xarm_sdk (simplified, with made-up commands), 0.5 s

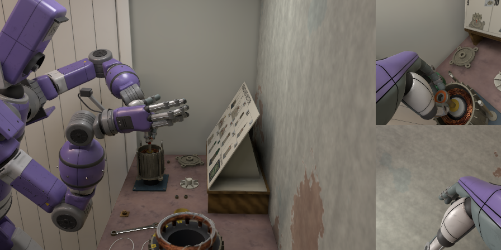R 545 -237 489, 83 53 17, 52 -85 10, 96, tips 15 -12 123, 21 106 124, 4 106 125, -13 107 122. L 479 229 204, -1 0 -100, -37 -93 0, 23, tips 15 -25 125, 24 -63 125, 6 -63 125, -10 -43 56. Base. Camera 525 -1099 747, 7 93 -35, 100 -8 0
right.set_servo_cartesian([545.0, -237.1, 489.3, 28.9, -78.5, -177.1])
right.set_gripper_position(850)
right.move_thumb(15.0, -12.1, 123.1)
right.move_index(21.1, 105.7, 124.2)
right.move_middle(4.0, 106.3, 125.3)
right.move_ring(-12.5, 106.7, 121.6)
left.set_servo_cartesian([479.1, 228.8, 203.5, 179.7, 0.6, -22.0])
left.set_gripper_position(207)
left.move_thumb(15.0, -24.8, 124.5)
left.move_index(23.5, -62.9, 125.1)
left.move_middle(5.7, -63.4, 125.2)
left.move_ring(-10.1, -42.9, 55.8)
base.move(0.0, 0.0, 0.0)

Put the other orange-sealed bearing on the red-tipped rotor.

right.set_servo_cartesian([544.8, -237.4, 489.1, 29.3, -78.3, -177.5])
right.move_thumb(14.9, -12.0, 123.1)
left.set_servo_cartesian([479.2, 228.7, 196.0, 179.8, 0.5, -22.0])
left.set_gripper_position(74)
left.move_thumb(15.9, -37.9, 121.5)
left.move_index(22.9, -57.6, 124.2)
left.move_middle(5.6, -56.8, 122.5)
left.move_ring(-10.0, -43.0, 55.8)
